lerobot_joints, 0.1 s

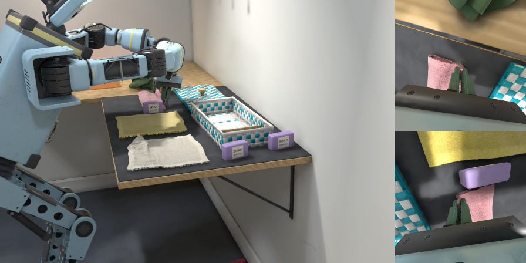R joints 123 1 -95 58 105 -89 -20, 561 26 26, -22 6 -97, -95 23 22, 5. L joints 131 25 -110 62 -72 90 -70, 615 234 28, -22 5 -97, 95 -23 -22, 6. Torso joints 304. Base. Camera -241 -1791 590, 44 83 -33, 88 -48 -4
{"right_j1.pos": 123.4, "right_j2.pos": 0.8, "right_j3.pos": -95.4, "right_j4.pos": 58.0, "right_j5.pos": 104.8, "right_j6.pos": -89.3, "right_j7.pos": -19.9, "right_grip.pos": 4, "left_j1.pos": 130.8, "left_j2.pos": 25.2, "left_j3.pos": -110.1, "left_j4.pos": 61.8, "left_j5.pos": -71.6, "left_j6.pos": 90.3, "left_j7.pos": -70.2, "left_grip.pos": 6, "t1.pos": 303.8, "forward.pos": 0.0, "left.pos": 0.0, "turn_left.pos": 0.0}

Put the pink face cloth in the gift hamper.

{"right_j1.pos": 127.5, "right_j2.pos": 3.5, "right_j3.pos": -95.7, "right_j4.pos": 68.9, "right_j5.pos": 101.4, "right_j6.pos": -87.3, "right_j7.pos": -11.7, "right_grip.pos": 6, "left_j1.pos": 135.3, "left_j2.pos": 31.9, "left_j3.pos": -109.3, "left_j4.pos": 74.7, "left_j5.pos": -74.5, "left_j6.pos": 85.6, "left_j7.pos": -64.0, "left_grip.pos": 1, "t1.pos": 304.4, "forward.pos": 0.2, "left.pos": 0.0, "turn_left.pos": 0.0}
